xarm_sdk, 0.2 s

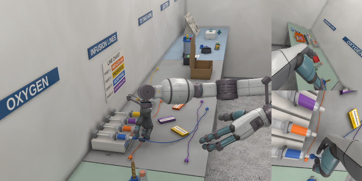R 973 -155 74, 27 80 -53, -38 -42 -83, 6, tips 24 39 133, 27 77 135, 9 54 93. L 638 268 380, 75 -49 -44, -46 -87 18, 119, tips 21 13 152, 30 -130 154, 6 -130 154. Base. Camera 734 1191 907, 16 -91 -38, -99 -14 -7
right.set_servo_cartesian([972.5, -155.3, 74.4, -122.8, 11.1, -25.4])
right.set_gripper_position(44)
right.move_thumb(24.0, 39.1, 133.0)
right.move_index(26.6, 76.8, 135.1)
right.move_middle(8.8, 54.3, 93.0)
left.set_servo_cartesian([638.2, 267.7, 380.2, 157.4, -61.5, -8.0])
left.set_gripper_position(850)
left.move_thumb(21.4, 13.5, 151.9)
left.move_index(29.9, -129.6, 153.6)
left.move_middle(5.8, -130.1, 154.5)
base.move(0.0, 0.0, 0.0)

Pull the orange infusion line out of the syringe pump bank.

right.set_servo_cartesian([961.6, -166.5, 82.4, -122.7, 11.1, -25.4])
right.move_thumb(24.1, 39.5, 132.9)
right.move_index(26.6, 76.7, 135.2)
right.move_middle(8.8, 54.4, 93.2)
left.set_servo_cartesian([638.0, 267.6, 380.2, 157.4, -61.5, -8.0])
base.move(0.1, 0.0, 0.0)
